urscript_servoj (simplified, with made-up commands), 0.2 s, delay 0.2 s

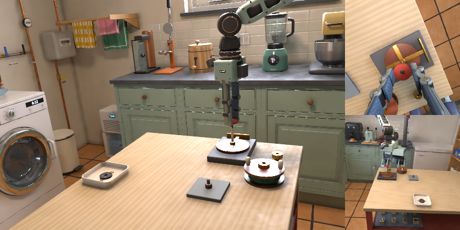R joints 18 45 48 85 -34 66 -147, 576 115 126, 0 0 -100, 4 -100 0, 37. Torso joints 326. Base. Camera 119 920 431, 63 -72 -30, -77 -63 -9
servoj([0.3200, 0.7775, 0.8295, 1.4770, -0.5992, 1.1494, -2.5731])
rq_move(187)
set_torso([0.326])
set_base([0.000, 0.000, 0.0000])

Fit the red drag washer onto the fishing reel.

servoj([0.3181, 0.7829, 0.8263, 1.4801, -0.6026, 1.1418, -2.5709])
rq_move(201)
set_base([0.000, 0.000, -0.0001])
